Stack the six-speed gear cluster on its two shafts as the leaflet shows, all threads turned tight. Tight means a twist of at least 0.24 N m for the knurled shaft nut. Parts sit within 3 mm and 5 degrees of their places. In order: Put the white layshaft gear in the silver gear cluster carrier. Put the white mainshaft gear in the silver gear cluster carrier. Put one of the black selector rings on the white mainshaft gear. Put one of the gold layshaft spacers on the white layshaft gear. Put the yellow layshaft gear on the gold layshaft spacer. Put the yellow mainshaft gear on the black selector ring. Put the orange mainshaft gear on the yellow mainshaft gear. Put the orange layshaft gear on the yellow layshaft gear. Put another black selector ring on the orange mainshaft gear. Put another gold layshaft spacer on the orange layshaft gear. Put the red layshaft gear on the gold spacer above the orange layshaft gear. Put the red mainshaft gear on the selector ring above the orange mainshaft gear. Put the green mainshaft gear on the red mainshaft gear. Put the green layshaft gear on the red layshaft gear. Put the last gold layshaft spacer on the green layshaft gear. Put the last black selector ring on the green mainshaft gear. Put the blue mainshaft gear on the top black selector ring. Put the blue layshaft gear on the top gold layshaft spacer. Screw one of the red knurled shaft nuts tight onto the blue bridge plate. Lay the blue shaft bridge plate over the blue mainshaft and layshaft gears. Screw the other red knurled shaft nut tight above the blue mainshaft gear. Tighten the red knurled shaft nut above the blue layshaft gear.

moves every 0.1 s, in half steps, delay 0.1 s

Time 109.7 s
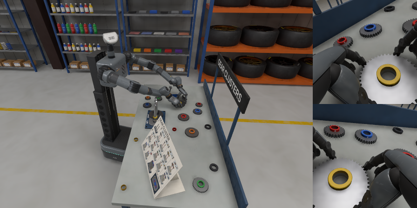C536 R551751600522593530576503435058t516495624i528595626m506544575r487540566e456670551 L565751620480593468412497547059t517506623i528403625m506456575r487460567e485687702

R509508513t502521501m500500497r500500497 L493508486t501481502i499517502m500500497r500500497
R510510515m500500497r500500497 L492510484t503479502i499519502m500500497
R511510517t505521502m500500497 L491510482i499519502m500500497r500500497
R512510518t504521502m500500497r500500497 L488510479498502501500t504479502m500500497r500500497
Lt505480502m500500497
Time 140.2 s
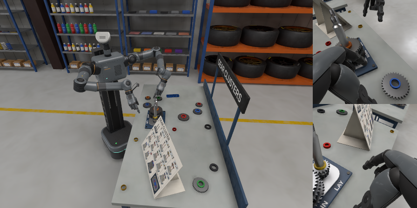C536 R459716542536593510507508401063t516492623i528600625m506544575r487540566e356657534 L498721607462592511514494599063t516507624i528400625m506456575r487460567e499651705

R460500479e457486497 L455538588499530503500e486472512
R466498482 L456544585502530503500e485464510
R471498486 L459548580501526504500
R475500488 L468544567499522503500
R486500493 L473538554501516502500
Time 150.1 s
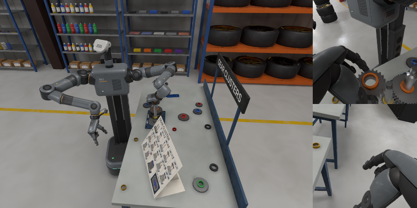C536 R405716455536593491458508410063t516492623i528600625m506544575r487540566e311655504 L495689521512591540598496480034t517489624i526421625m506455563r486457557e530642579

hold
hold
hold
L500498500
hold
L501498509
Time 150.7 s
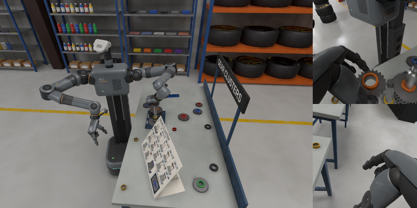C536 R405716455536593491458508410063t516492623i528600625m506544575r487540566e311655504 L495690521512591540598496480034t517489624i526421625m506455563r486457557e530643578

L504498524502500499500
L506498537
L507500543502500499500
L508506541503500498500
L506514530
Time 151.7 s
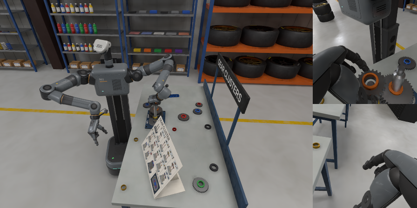C536 R406716455536593491458508410063t516492623i528600625m506544575r487540566e311655504 L497697532514589543598495480034t517489624i526421625m506455563r486457557e526630586

L498526501
L500524500
L500522500
L500524500
L498528501
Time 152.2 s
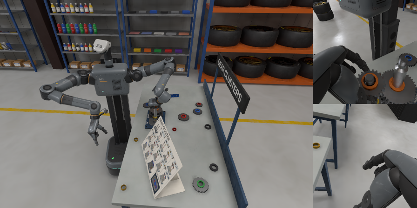C536 R406716455536593491458508410063t516492623i528600625m506544575r487540566e311655504 L497705532514589543598495480034t515489624i526421625m506455563r486457557e528634585

L497536499
L499548498
L500556500t505479497
L498562501
L498558501
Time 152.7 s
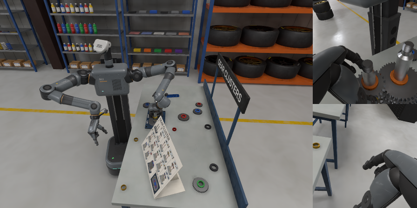C536 R406716455536593491458508410063t516492623i528600625m506544575r487540566e311655504 L497717532514589543598495480034t516489624i526421625m506455563r486457557e530642583

L499548498
L500538500
L500526500
L498514501
hold
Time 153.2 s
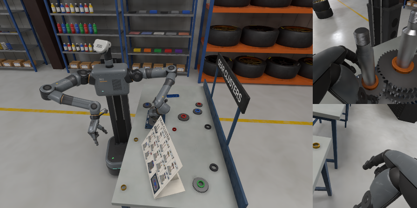C536 R406716455536593491458508410063t516492623i528600625m506544575r487540566e311655504 L497730532514589543598495480034t517489624i526421625m506455563r486457557e532652581

L498502501
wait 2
Lt501489499i499510499
Lt499500500i500501500
L503500501t500501500i500499500
Lt500501500i500498500
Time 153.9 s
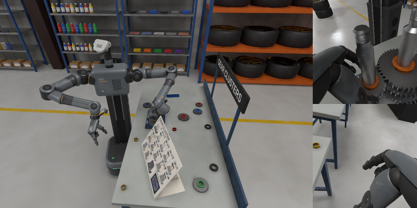C536 R405716456536593491458508410063t516492623i528600625m506544575r487540566e311655504 L497730532514589543598495479036t517490624i527420625m506455563r486457557e532652581

Lt500502500i500498500
L499498498t500503500i500498500
L497484492t500508500i501491500m500501504r500501504
L493468483t500512500i501487500m500502507r500502506
L489452469t500515500i502484500m500501509r500502507
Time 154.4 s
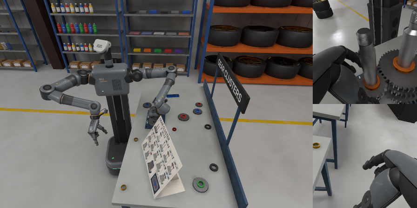C536 R406716456536593491458508410063t516492623i528600625m506544575r487540566e311655504 L497728531514589543598495480045t517496624i527413625m506456565r487458559e532652581

L486438457500498500500t500515498i502485499r500502506
L489420455499488498500t500509498i501490498m500499505r500501504
L495410460498476497500
L499402467497468495500
L502400470496464493500
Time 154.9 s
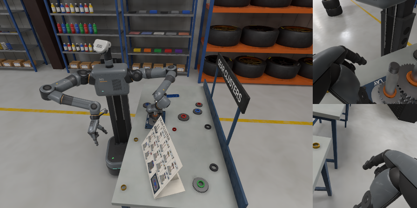C536 R405716455536593491458508410063t516492623i528600625m506544575r487540566e311655504 L494707520510590543599493492069t517512622i529398625m506456574r487460566e531649578

L501400466497464492500
L501406458498464494500
L502414446499464496500
L503430436499466496500
L503450426498470494500
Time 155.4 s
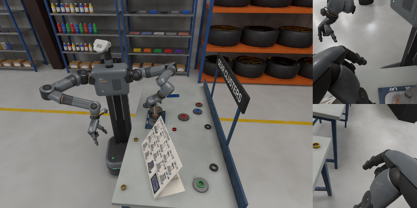C536 R405716456536593491458508410063t516492623i528600625m506544575r487540566e311655504 L494681508501590543596487526069t517513622i529398625m506456574r487460566e530642579

L501466422498472494500e500532438
L501480432499480496500e496526443
L500488450499490498500
L499496474499496498500
hold
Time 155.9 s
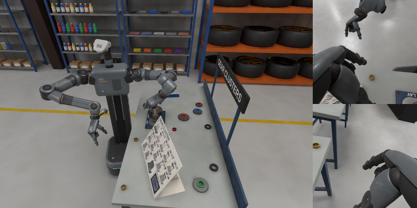C536 R405716455536593491458508410063t516492623i528600625m506544575r487540566e311655504 L494674491496591542589484544069t517513622i529398625m506456574r487460566e530651564

hold
hold
hold
hold
hold
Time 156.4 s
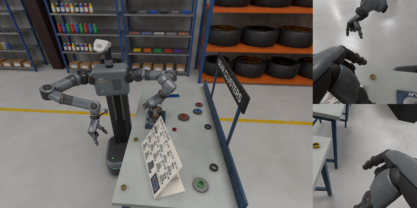C536 R405716455536593491458508410063t516492623i528600625m506544575r487540566e311655504 L494674491496591542588484544069t517513622i529398625m506456574r487460566e530651563

B503500503
B512500512
B525501527
R504504492 B538502542
L508506490 B549502552
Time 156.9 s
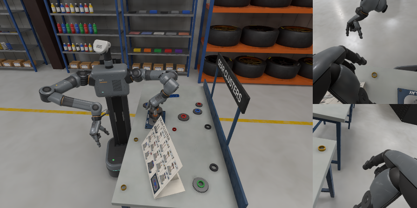C536 R413715450537593492463507408063t516492623i528600625m506544575r487540566e315655496 L500673490494591541586484549069t517513622i529398625m506456574r487460566e531651562

B555503556
R503502498 B557503559
B555503557
B549503549
B540502541
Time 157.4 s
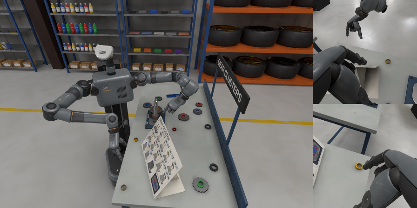C536 R452716425537593501483508402063t516492623i528600625m506544575r487540566e345655451 L528674482485591539574484566069t517513622i529398625m506456574r487460566e542651562

B528501528
B514501513
R492496506 L492496506
R490494507
hold
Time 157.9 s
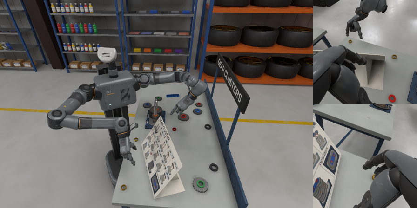C536 R465716419537593504490508401063t516492623i528600625m506544575r487540566e361655434 L537674482482591538569484571070t517513622i529397625m506456574r487460566e546651562

L501500497
hold
hold
hold
hold
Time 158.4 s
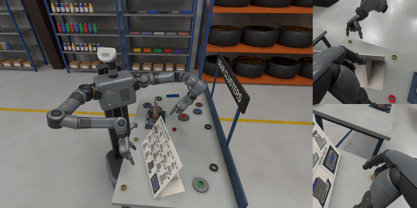C536 R465716419537593504490508401063t516492623i528600625m506544575r487540566e360655434 L537674482482591538569484571070t517513622i529397625m506456574r487460566e546651562

hold
hold
hold
hold
L504512485500496500500
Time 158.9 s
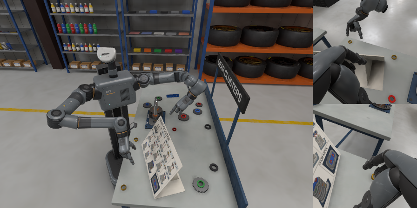C536 R465716419537593503490508401063t516492623i528600625m506544575r487540566e360655434 L537674482482591538569484571070t517513622i529397625m506456574r487460566e546651562

L509528467499492498500
L516540456498482497500
L520544451495470496500
L519544449495466496500
L518542452497464495500
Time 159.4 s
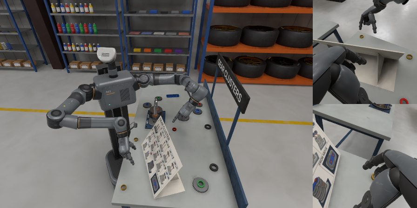C536 R465716419537593503490508401063t516492623i528600625m506544575r487540566e360655434 L541683471478592533555484582070t517513622i529397624m506456574r487460566e547655558

L518544452496462493500
L517544450496464493500
L517544450496464493500
L517544450496464493500
L516544451498464494500
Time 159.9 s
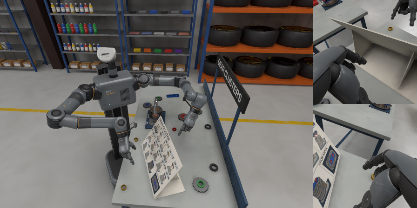C536 R465716419537593503490508401063t516492623i528600625m506544575r487540566e360655434 L545695457474594522524485596070t517513622i529397624m506456574r487460566e547660556

L517542450497464492500
L517542450497462492500
L517544450497462492500
L517544450500464493500e497516473
L517544450500464493500e496514469
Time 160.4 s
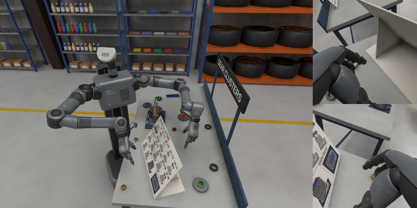C536 R465716419537593503490508401063t516492623i528600625m506544575r487540566e360655434 L550707443474596512489485598070t517513622i529396624m506456574r487460566e546665551

L516544448500464493500
L517544450500464493500
L517542450500462493500
L516542448502462492500
L516544448502464492500
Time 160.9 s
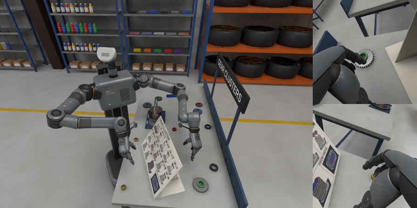C536 R465716419537593503490508401063t516492623i528600625m506544575r487540566e360655434 L555719429476597504456485589070t517513622i529396624m506456574r487460566e544671540

L516544448502464492500
L516546448503464493500
L516544448503468493500
L515538454501478494500
L513530465501488497500
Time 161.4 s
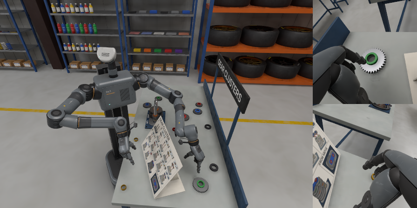C536 R465716419537593503490508401063t516492623i528600625m506544575r487540566e360655434 L559732414481598501430486570070t517513622i529396624m506456574r487460566e537677523

L507516481499496498500
hold
L501500502
L501500502
hold
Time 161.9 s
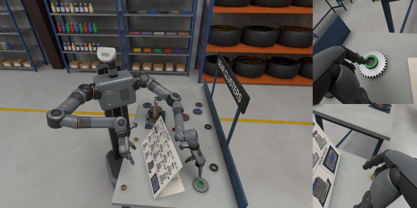C536 R465716420537593503490508401063t516492623i528600625m506544575r487540566e360655434 L561735411482598500428487568070t517513622i529396624m506456574r487460566e533679517

hold
hold
hold
hold
L501510490
L503522479
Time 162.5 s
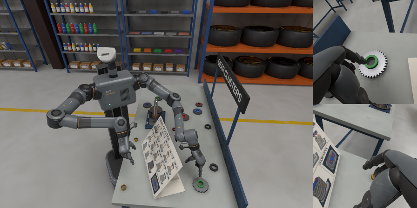C536 R465716420537593503490508401063t516492623i528600625m506544575r487540566e360655434 L561735411482598500428487568070t517513622i529396624m506456574r487460566e533679517

L502530477
L501536480
L501538487
L501534494
L501526497
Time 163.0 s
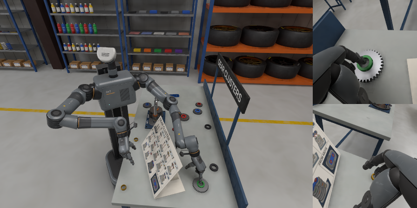C536 R465716419537593503490508401063t516492623i528600625m506544575r487540566e360655434 L561744406482598500428487568070t517513622i529396624m506456574r487460566e526681509

L500518500
L500510500
hold
hold
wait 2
L498500511
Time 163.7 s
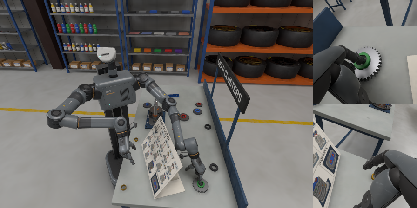C536 R465716419537593503490508401063t516492623i528600625m506544575r487540566e360655434 L561748405482598500428487568070t517513622i529396624m506456574r487460566e524682508

L497500521
L497500531e532502541
L493500540e536500551
L493502550
L491500554i500502501
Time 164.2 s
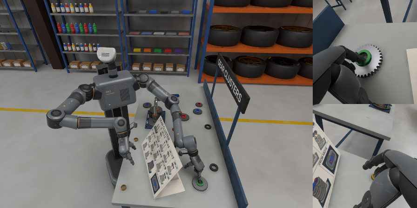C536 R465716419537593504490508401063t516492623i528600625m506544575r487540566e360655434 L560748411482598499428488569072t517513622i529393623m506456574r487460566e530683516

L489500560
L491500562
L489500560i500503501
L489500560i500504501
L488500561
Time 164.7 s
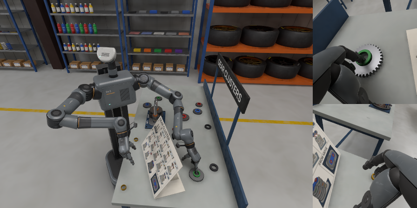C536 R465716419537593504490508401063t516492623i528600625m506544575r487540566e360655434 L557748427482598499428488569072t517513622i529393623m506456574r487460566e539684534

L489500560e517486558
L489500560i500504502e516480557
L489500560
L488500561
L489500563i499505502
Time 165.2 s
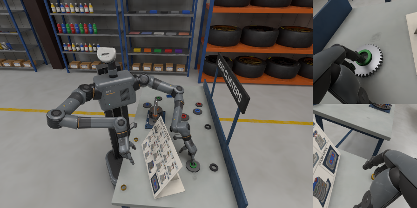C536 R465716419537593504490508401063t516492623i528600625m506544575r487540566e360655434 L555748443483598499428488569072t517513622i529393623m506456574r487460566e543680550

L491500562
L489500560i499506502
L489500560
L489500560
L489500560
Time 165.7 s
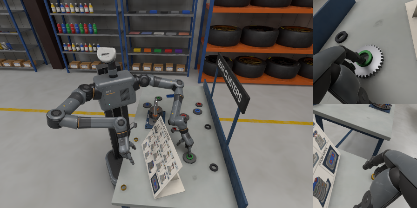C536 R465716419537593504490508401063t516492623i528600625m506544575r487540566e360655434 L552748459482598499428488569071t517513622i529395624m506456574r487460566e544674565

L489500560i500503501
L488502561
L489500560
L489500560
L489500560
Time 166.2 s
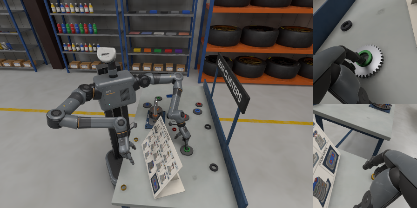C536 R465716419537593504490508401063t516492623i528600625m506544575r487540566e360655434 L549747476482598499428488569071t517513622i529395624m506456574r487460566e543663578

L489500560i500503501
L491500562
L489500560
L489500560500498500500
L490500557
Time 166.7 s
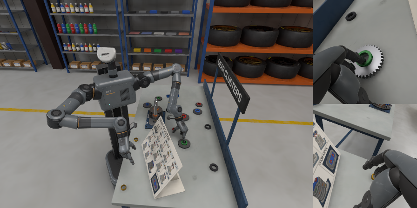C536 R465716419537593504490508401063t516492623i528600625m506544575r487540566e360655434 L546747492482598499428488569071t517513622i529395624m506456574r487460566e539647585

L491500554
L491500547
L493500540
L497500531i500502501
L497500521
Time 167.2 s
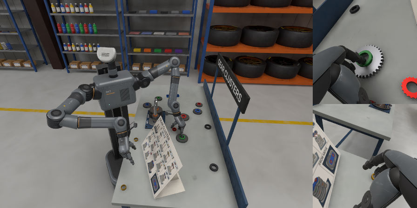C536 R465716419537593503490508401063t516492623i528600625m506544575r487540566e360655434 L543748505483598499428488568071t517513622i529395624m506456574r487460566e535632584

L501498504
L503496491
L502486489
L499478496i500498499
L499484498i500497499
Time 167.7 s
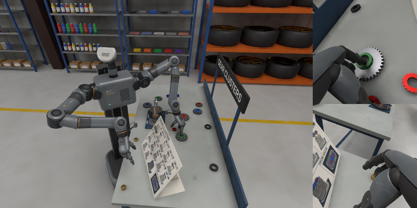C536 R465716420537593503490508401063t516492623i528600625m506544575r487540566e360655434 L544746507482598499428487568069t517513622i529398625m506456574r487460566e534629583

hold
hold
Li500498499
L500500500
hold
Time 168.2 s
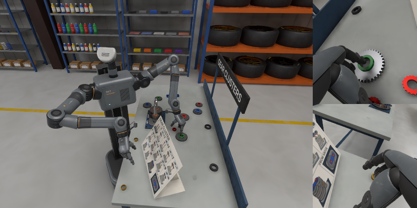C536 R465716420537593503490508401063t516492623i528600625m506544575r487540566e360655434 L543744506482598499428487568070t517513622i529396624m506456574r487460566e533627583

hold
L499498498
hold
hold
hold
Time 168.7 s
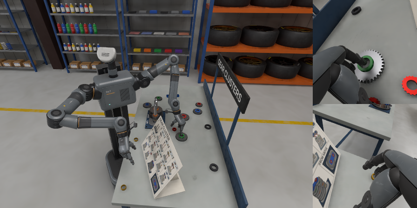C536 R465716419537593503490508401063t516492623i528600625m506544575r487540566e360655434 L543744506482598499428487568069t517513622i529399625m506456574r487460566e533627583

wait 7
L504488495
L510478486
L522478468498498501500e502504499
L534486451497494502500
L547490433495488503500
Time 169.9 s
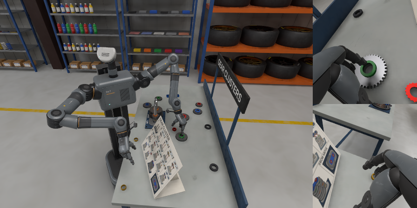C536 R465716419537593503490508401063t516492623i528600625m506544575r487540566e360655434 L546741503482598499428487568069t517513622i529399625m506456574r487460566e533626582

L556494425492482503500
L559496420491478504500
L562496416488478503500
L559498415489478502500
L559500415489478502500
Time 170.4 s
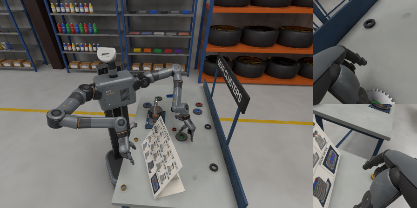C536 R465716420537593503490507401063t516492623i528600625m506544575r487540566e360655434 L561739482479597488418489556069t517513622i529399625m506456574r487460566e540653584

L558500414488478501500
L558500414488478501500e508574432
L559498415488478501500
L559498415487478499500
L559500415489478498500
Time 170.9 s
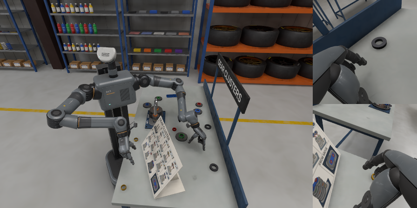C536 R465716419537593503490507401063t516492623i528600625m506544575r487540566e360655434 L577738458479594474409491539069t517513622i529399625m506456574r487460566e543676568

L559498415489478498500
L555498420489478498500
L551498428491482497500
L539498443493488497500
L528498460
